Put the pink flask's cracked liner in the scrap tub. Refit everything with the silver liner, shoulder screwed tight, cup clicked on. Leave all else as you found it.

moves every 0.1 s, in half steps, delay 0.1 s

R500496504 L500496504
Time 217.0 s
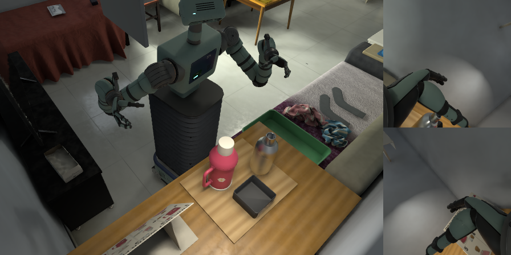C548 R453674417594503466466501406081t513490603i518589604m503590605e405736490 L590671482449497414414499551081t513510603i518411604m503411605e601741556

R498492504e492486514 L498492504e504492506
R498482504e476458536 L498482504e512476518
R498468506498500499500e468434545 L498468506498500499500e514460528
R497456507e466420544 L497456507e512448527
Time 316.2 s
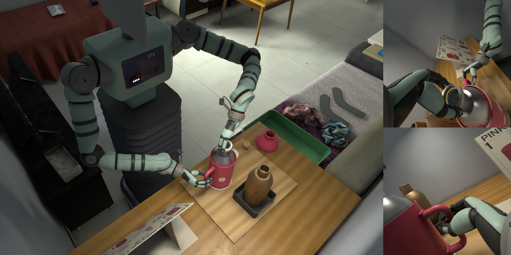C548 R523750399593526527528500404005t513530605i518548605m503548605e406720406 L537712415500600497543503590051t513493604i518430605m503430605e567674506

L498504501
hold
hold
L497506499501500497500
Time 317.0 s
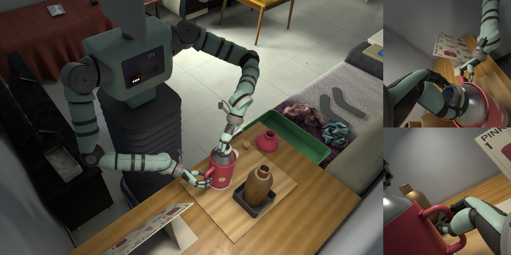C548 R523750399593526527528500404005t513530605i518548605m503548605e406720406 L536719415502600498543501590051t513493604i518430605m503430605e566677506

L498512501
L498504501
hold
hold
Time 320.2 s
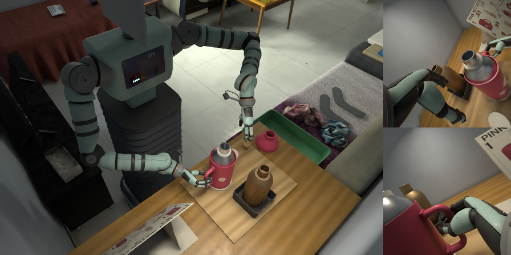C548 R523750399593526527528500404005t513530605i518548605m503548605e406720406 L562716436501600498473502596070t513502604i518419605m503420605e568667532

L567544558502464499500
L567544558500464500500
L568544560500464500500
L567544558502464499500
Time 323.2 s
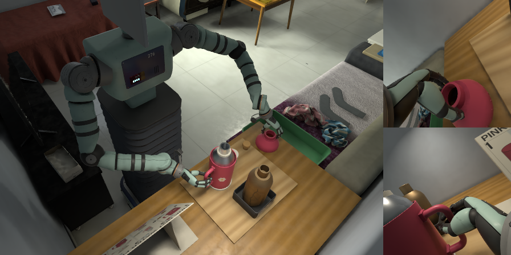C548 R523750399593526527528500404005t513530605i518548605m503548605e406720406 L605764472500600501408500540060t513497604i518424605m503424605e558686543

Lt500495500i500505500m500505500
Lt500495500i500505500m500505500
Lt500495500i500501500m500505500
Lt499500500m500502500
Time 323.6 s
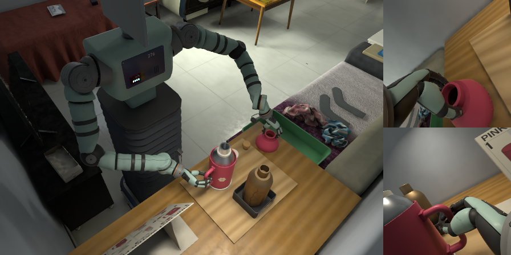C548 R523750399593526527528500404005t513530605i518548605m503548605e406720406 L605764472500600501408500540049t513492605i518430605m503430605e558686543

Lt500489500i500507500m500503499
Lt501477497i500515499m500507499
Lt502468493i499520497m500510498
L497494499
L497480499t503469492i499521496m501512497
L497460499i500522496
L493436497500498500500
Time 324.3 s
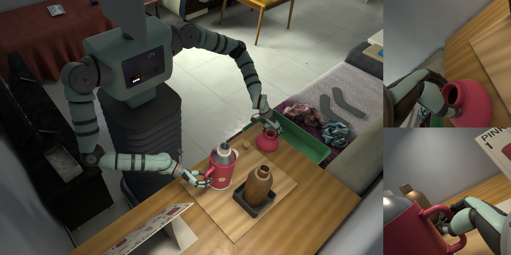C548 R523750399593526527528500404005t513530605i518548605m503548605e406720406 L605761472500600501408500540047t513490604i518430605m503431605e559684544

L489414495
L482404488
L474400479500498500500
L466404472
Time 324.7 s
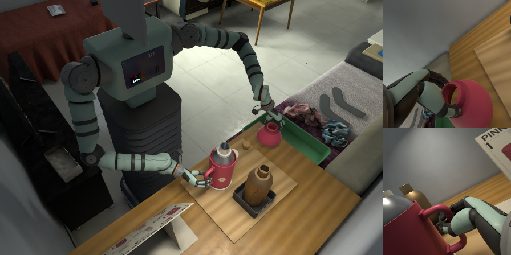C548 R523750399593526527528500404005t513530605i518548605m503548605e406720406 L603743470500600500408500539047t513490604i519430605m504431605e561674547

L457410466
L449416458500498500500
L443422452e517480469
L436430450501498502500
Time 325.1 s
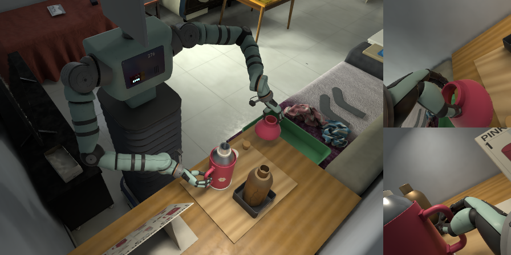C548 R523750399593526527528500404005t513530605i518548605m503548605e406720406 L593724462501600500407501538047t513490604i519430605m504431605e564668544

L432434447
L430438444500498500500
L431438443
L432438445
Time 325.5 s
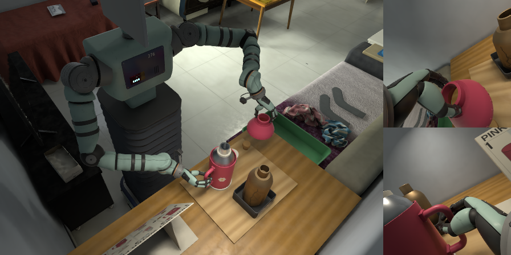C548 R523750399593526527528500404005t513530605i518548605m503548605e406720406 L579711450501600500407501536047t513490604i519430605m504431605e568668531

L432440445501498502500
L431440446
L431440446
L431440446500498500500
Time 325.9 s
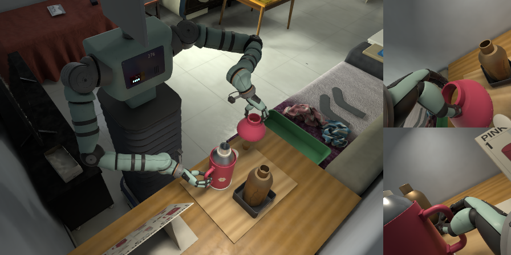C548 R523750399593526527528500404005t513530605i518548605m503548605e406720406 L564698438500600501406500535047t513490604i519430605m504431605e570662512

L431438446
L431438446e487424414
L431444446e479410417
L430464444500498500500e469426417
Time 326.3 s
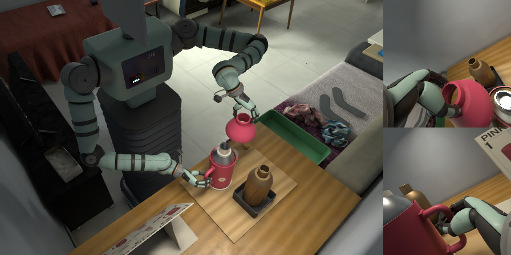C548 R523750399593526527528500404005t513530605i518548605m503548605e406720406 L549685425500600501406500534047t513490604i519430605m504431605e567645493

L431492446498496501500e463448421
L452534463e474492445
L476580483e490546471
Re502502499 L492590496498498501500t504469493i498522496m500511498e497568485
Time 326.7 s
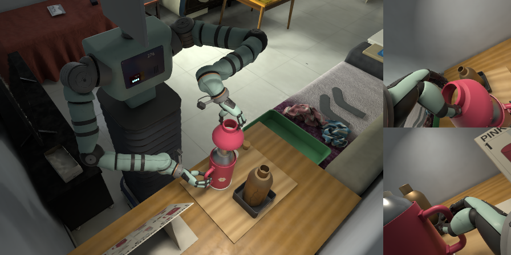C548 R522750399593526527528500404005t513530605i518548605m503548605e406719406 L537689415500600501405500532047t513490604i519430605m504431605e562643480

L499582503e498570494
L501564504
L498536504
L498518504
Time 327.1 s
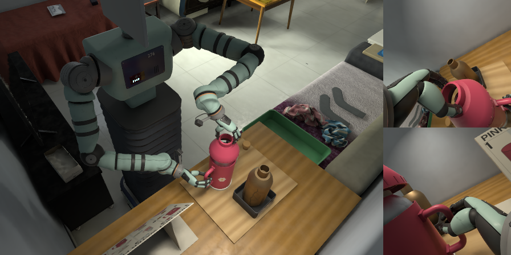C548 R523750399593526527528500404005t513530605i518548605m503548605e406719406 L537706415500600501405500531047t515491605i517430605m503432605e561654479

L497502502
hold
Lt501469492
hold
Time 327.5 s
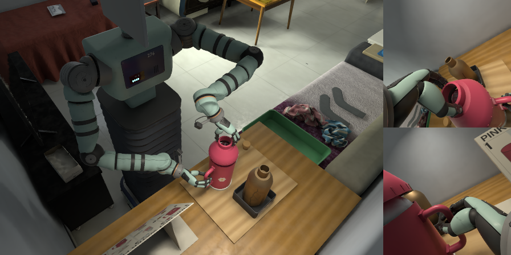C548 R523750399593526527528500404005t513530605i518548605m503548605e406719406 L537707415500600500405500532047t515491604i517430605m503432605e561655479

hold
L499498503
L499498503t500469493
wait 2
L499500503
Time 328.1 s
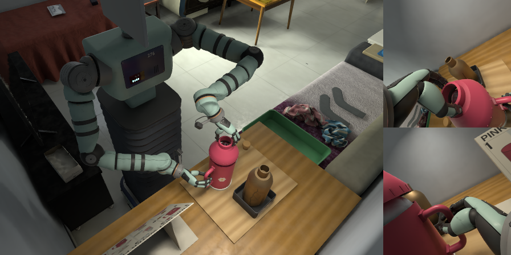C548 R523750399593526527528500404005t513530605i518548605m503548605e406720406 L537707415500600500405500532047t514491604i517430605m503431605e562655480

L499504503
L499506503
L498508504
L497508502
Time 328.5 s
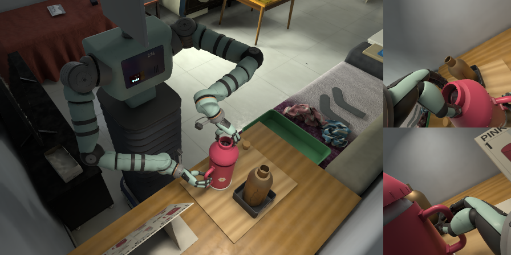C548 R523750399593526527528500404005t513530605i518548605m503548605e406719406 L537709415500600500405500532047t513491605i517431605m503431605e562656480

L498506501
L498506501
L499508503
L499508503
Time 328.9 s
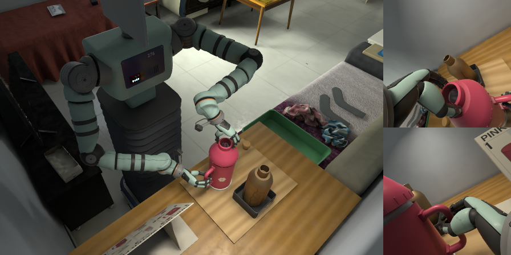C548 R523750399593526527528500404005t513530605i518548605m503548605e406719406 L537711415500600500405500532047t513491605i517431605m503431605e561658480

L499508503
L498508501
L497506502
L497506502
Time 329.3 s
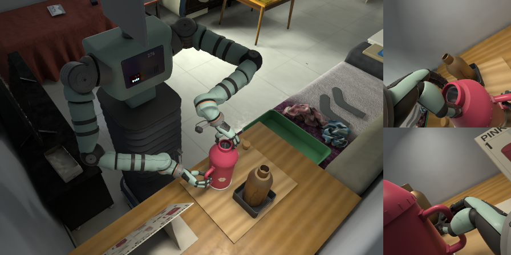C548 R523750399593526527528500404005t513530605i518548605m503548605e406720406 L537714415500600500405500531047t513491605i517431605m503431605e561660480

L498506501
L499504503
hold
hold
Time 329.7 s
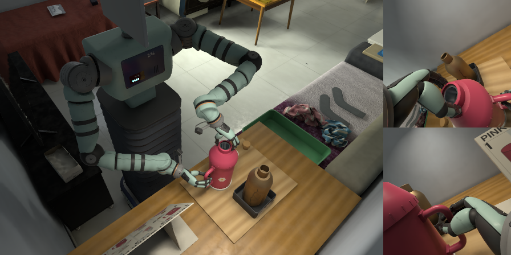C548 R522750399593526527528500404005t513530605i518548605m503548605e406719406 L537715415500600500405500532047t513491604i517430605m503431605e561660480

Lt500469492i500521496
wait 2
L498504504
L498506504500508500500
L499506503500522500500
L499506503500542500500
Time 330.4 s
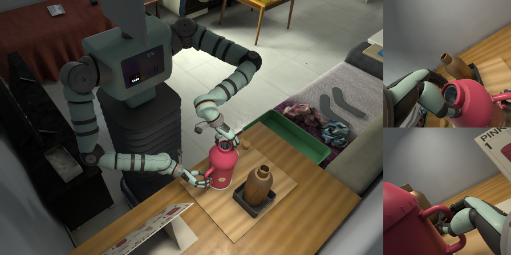C548 R522750399593526527528500404005t513530605i518548605m503548605e406719406 L537715415500600500408500538047t513491604i518430605m503431605e562661482

L498506504501564502500
L498506504501582502500
L498506504500596500500
L499506506500602500500
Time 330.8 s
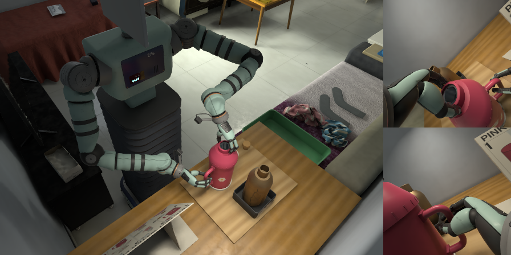C548 R523750399593526527528500404005t513530605i518548605m503548605e406719406 L537715415500600500445500583047t512490604i518430605m503431605e567665496

L499506506501604502500
L498508504501606502500
L499508503499606503500
L502506503499602503500e501502502
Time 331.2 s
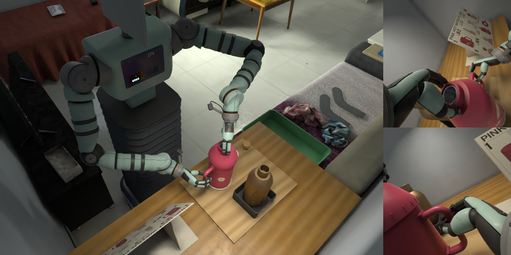C548 R522750399593526527528500404005t513530605i518548605m503548605e406719406 L537715415501600501522499598047t511490604i518430605m503431605e569662505

L501506502501602502500t503470493i499522496m502512498
L501506502501604502500
L499506503501604502500
L499506503501604502500
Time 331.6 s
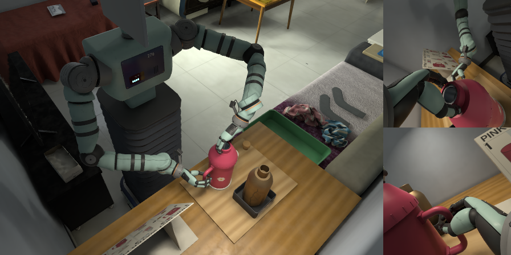C548 R522750399593526527528500404005t513530605i518548605m503548605e406720406 L537715415501600500584499554047t513490604i518430605m504431605e567666497

L498506501500606500500
L498506501500600500500
L499504503502588499500
L499504503502572499500
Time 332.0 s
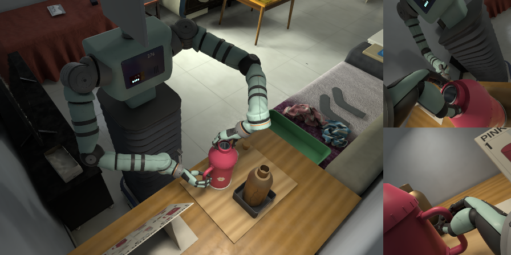C548 R522750399593526527528500404005t513530605i518548605m503548605e406720406 L537716415500600500599500483047t513490604i518430605m504431605e560666480

L499504503502554499500
L499504503502532499500
L499504503502514499500
hold
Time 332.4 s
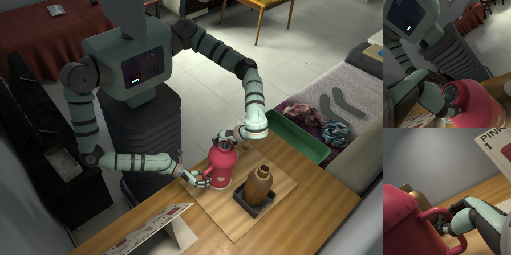C548 R522750399593526527528500404005t513530605i518548605m503548605e406720406 L537716415500600500591500458047t513490604i518430605m504431605e557665474

hold
L499498503500500500500
hold
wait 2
L499496503
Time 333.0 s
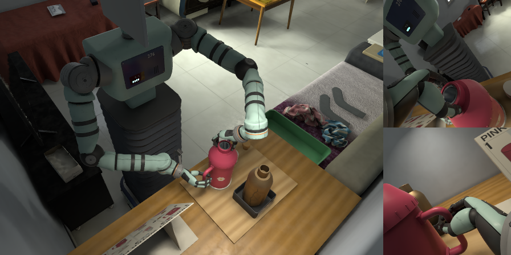C548 R523750399593526527528500404005t513530605i518548605m503548605e405720406 L537715415500600500591500458047t513490604i518430605m504431605e557665474

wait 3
Lt502471493i499521496m500511498
L498498501t501486498i499510499m500505499
Lt500501500i500499500m501500500
Lm500499500
Lt500501500i500499500m500498500
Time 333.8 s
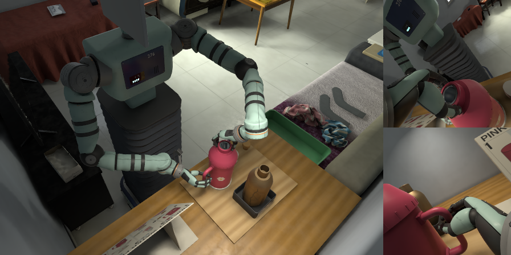C548 R522750399593526527528500404005t513530605i518548605m503548605e405720406 L537715415500600500591500457050t513492604i518429605m504430606e557664474

Lt500501500i500498500m500498500
Lt500503500i500497500m500497500
Lt500509500i500491500m500492500
Lm500492500
Lt500505500i500496500m500495500
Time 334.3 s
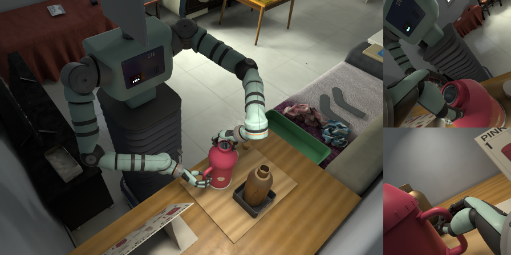C548 R523750399593526527528500404005t513530605i518548605m503548605e406720406 L537716415500600500590500457066t513500604i518420605m504422606e557664474

Li500501500m500499500
L499500503500490500500
L499502503500476500500t500499500
L499502503499456498500
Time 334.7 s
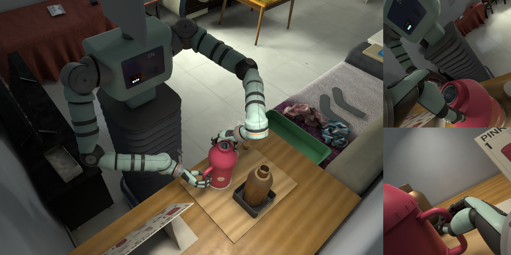C548 R523750399593526527528500404005t513530605i518548605m503548605e405720406 L537716415500600501594500466068t513501604i518421605m504421606e558665476

L499500503499436498500
L499498503500418500500
L499496503498404501500
L499496503498398501500
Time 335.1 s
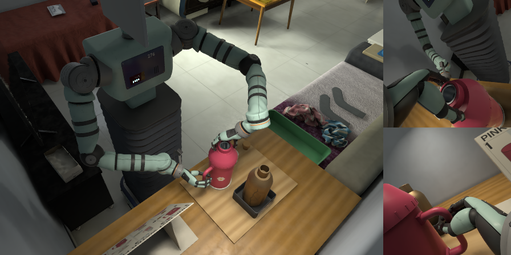C548 R523750399593526527528500404005t513530605i518548605m503548605e405720406 L537716415501600501597499525067t513500604i518421605m504421606e564668490

L498496504498398501500
L498496501497396499500
L498496501499396498500
L497496502498398501500
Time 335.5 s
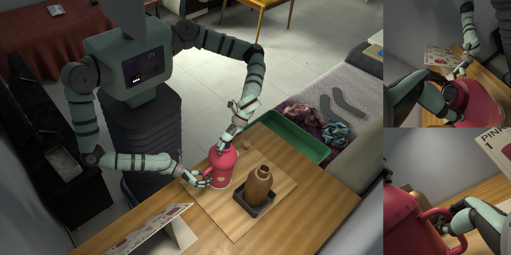C548 R523750399593526527528500404005t513530605i518548605m503548605e405720406 L538716415501600501550498587067t513500604i518421605m504421606e569663504

L494498502498398501500
L496496501499398498500
L499494498498396497500
L499494498498396497500
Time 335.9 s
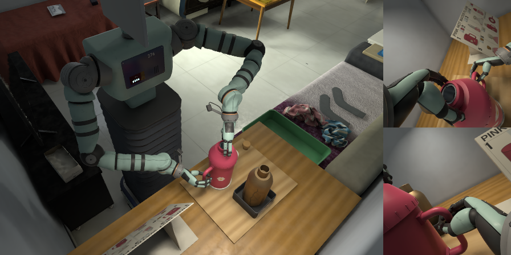C548 R523750399593526527528500404005t513530605i518548605m503548605e406720406 L537716416500600501473499596067t513500604i518421605m504421606e569663502

L497494499499396498500
L497494499499402498500
L497496499499412496500
L497496499502432496500
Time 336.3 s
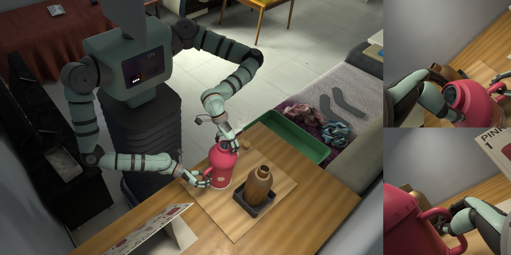C548 R523750399593526527528500404005t513530605i518548605m503548605e406720406 L537716415499600499415499553067t513500604i518421605m504421606e564663487

L498494501502452496500
L499494503501470497500
hold
hold
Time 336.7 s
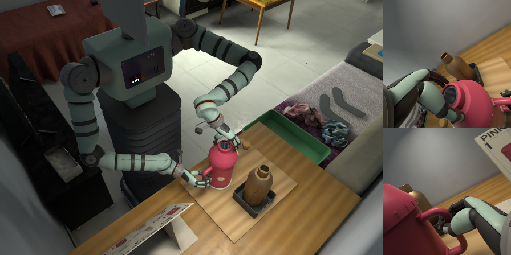C548 R523750399593526527528500404005t513530605i518548605m503548605e406720406 L537715415500600500405500531067t513500604i518421605m504421606e561660480

Lt500498500i500501500
Lt500494500i500505500m500504500
Lt500494500i500505500
Lt500494500i500505500m500505500
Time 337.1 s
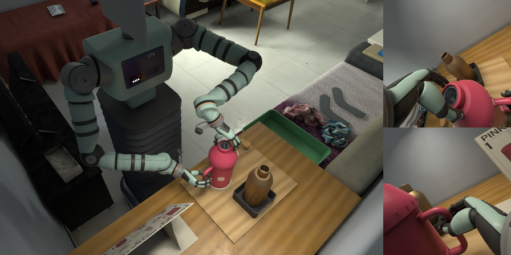C548 R523750399593526527528500404005t513530605i518548605m503548605e406720406 L537715415500600500405500531059t513496604i518425605m504424606e561660480

Lt500494500i500505500m500505500
Lt500499500i500505500m500505500
Li500505500m500505500
Lt500501500i500505500m500505500
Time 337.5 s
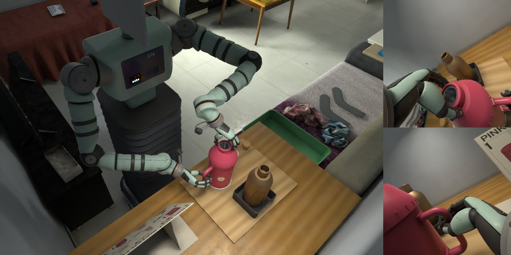C548 R522750399593526527528500404005t513530605i518548605m503548605e406720406 L537715415500600500405500531053t513495604i518430605m504429606e561660480

L498498501i499500500m500505499
Li500499500m500506499
Lt500490500i500505499m500502499
L497496502t501478498i500513499m500505499
Lt502468495i499519497m500509498
L498496501500508500500t502468494i499520497m500511498
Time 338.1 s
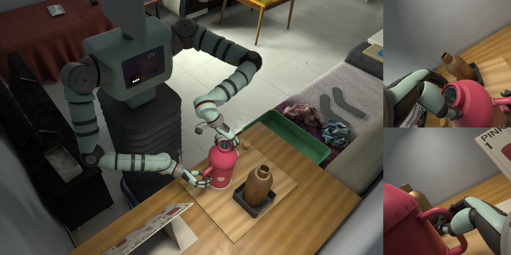C548 R523750399593526527528500404005t513530605i518548605m503548605e406720406 L537715415500600500405500531049t512493604i518432605m503432605e561660480

L498498501500524500500t503468493i499521496m500512497
L498498501500544500500
L498498504500564500500
L498498504501582502500t500469493
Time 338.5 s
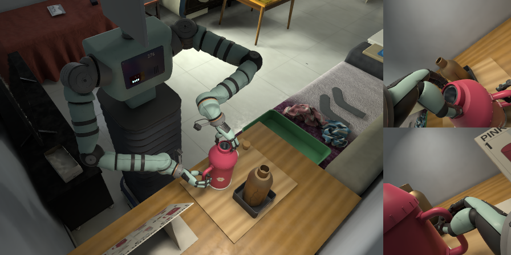C548 R523750399593526527528500404006t513530605i518548605m503548605e406720406 L537715415500600500420500560048t515492605i518431605m503432605e564664488

L499498503501596502500e525506578
L499500503498604501500
L498500504498606501500
Rt499501500 L498500504501606502500
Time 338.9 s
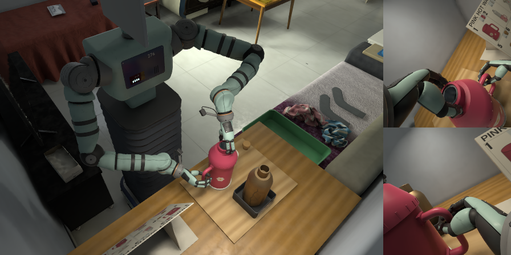C548 R523750399593526527528500404006t513530605i518548605m503548605e406720406 L537716415501600501484499599048t515492605i518431605m502432605e569664503

L499500503499604503500t498469493i500522496
L501498502499604503500
Rt500502499 L500498500499604503500
L500498500501604502500
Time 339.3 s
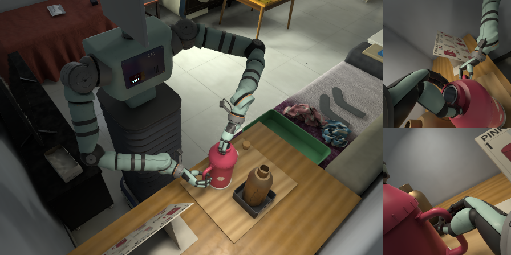C548 R523750399593526527528500404006t513529605i518548605m503548605e406720406 L537716415501600500559499580048t514492605i518431605m503432605e569663503

L498498501501604502500
Rt500502499 L498498501501604502500
L497498499501606502500
Rt500502500 L497498499501598502500t498470493
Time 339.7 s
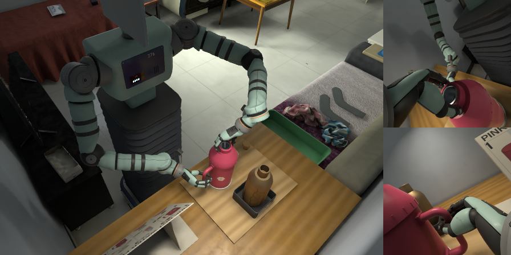C548 R523750399593526527528500404005t513530604i518548605m503548605e406720406 L537716415500600500599500513048t513492605i518431605m503432605e564666488

L497498499502588499500
L497498502501570497500
L497498502502550499500
L498496501502530499500
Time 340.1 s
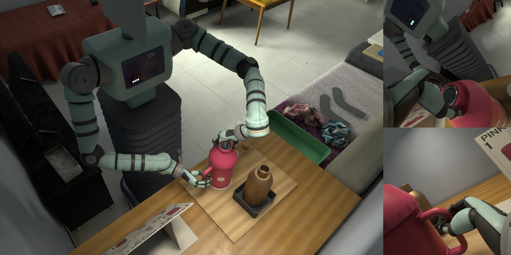C548 R523750399593526527528500404005t513531605i518548605m503548605e406720406 L537716415500600500592500461048t511492604i518432605m503432605e557665475

hold
Lt502469494m501512498
hold
L497496502500502500500t502470494i499520496m501511498
Lt501485499i499510499m501505499
